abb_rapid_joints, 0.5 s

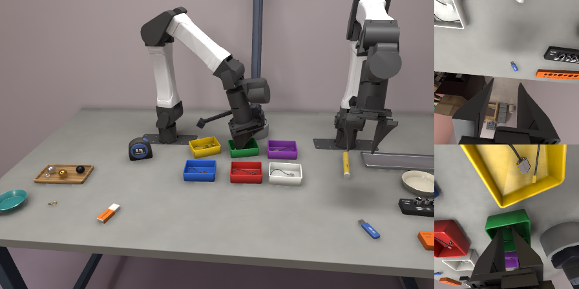R joints 73 -2 129 39 83 -28, 136 -50 820, -5 25 -97, -98 -21 -1, 19. L joints 9 -13 110 55 89 -1, 341 253 954, 45 -9 -89, 18 98 -1, 50. Camera 1033 8 1361, -85 -12 -51, -12 99 -3
T_ROB_R: MoveAbsJ [73.2,-2.0,129.2,39.4,83.2,-27.9], vmax, fine, tool0;
T_ROB_R: g_MoveTo 18.7;
T_ROB_L: MoveAbsJ [8.9,-13.1,110.3,55.3,88.7,-1.0], vmax, fine, tool0;
T_ROB_L: g_MoveTo 49.7;

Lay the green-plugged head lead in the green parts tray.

T_ROB_R: MoveAbsJ [72.0,-5.0,122.4,49.3,83.1,-27.9], vmax, fine, tool0;
T_ROB_R: g_MoveTo 21.9;
